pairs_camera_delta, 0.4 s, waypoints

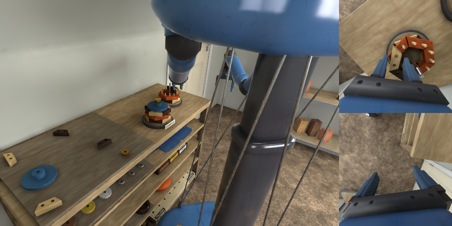R 378 -171 1379, -5 87 50, -96 -18 22, 94. L 54 -170 1339, -3 90 44, -96 9 -25, 42. Base. Camera 613, 5 -87 -49

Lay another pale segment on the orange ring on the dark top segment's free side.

R: position x=+0 y=+0 z=+0 | L: position x=-6 y=+17 z=-55 rotation rx=+6.8 ry=-1.7 rz=-1.0 | base forward=+0 left=+0 turn_left=+0.0
